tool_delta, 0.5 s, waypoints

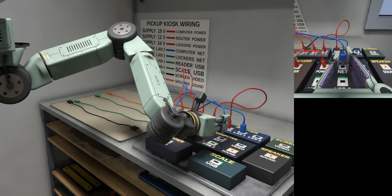R 218 296 759, 72 22 66, 67 0 -74, 14. Base. Camera 1207, 0 28 96, 100 1 0

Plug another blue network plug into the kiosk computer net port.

R485500504500500500491
